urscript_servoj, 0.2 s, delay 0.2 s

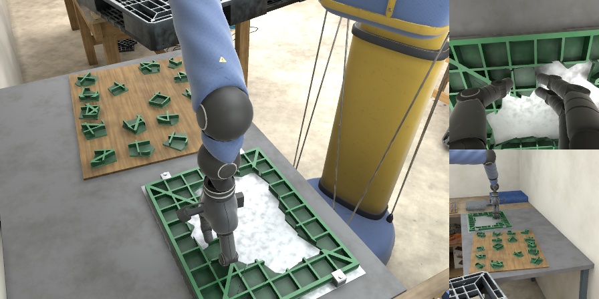R joints 87 4 -118 69 -63 7 -85, 846 70 31, -1 -1 -100, -47 -88 2, 43, tips 0 -33 176, 15 32 178, -15 34 178. Torso joints 874. Base. Camera 1216 430 754, -55 -52 -65, -68 73 0
servoj([1.5196, 0.0751, -2.0579, 1.2065, -1.1062, 0.1163, -1.4808])
rq_move(183)
set_thumb([0.000, -0.033, 0.176])
set_index([0.015, 0.032, 0.178])
set_middle([-0.015, 0.034, 0.178])
set_torso([0.874])
set_base([0.000, 0.000, 0.0000])

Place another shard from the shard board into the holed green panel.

servoj([1.5164, 0.0688, -2.0604, 1.1918, -1.1068, 0.1210, -1.4864])
rq_move(208)
set_thumb([0.000, -0.023, 0.174])
set_index([0.015, 0.024, 0.176])
set_middle([-0.015, 0.025, 0.176])
set_base([0.000, 0.000, -0.0003])
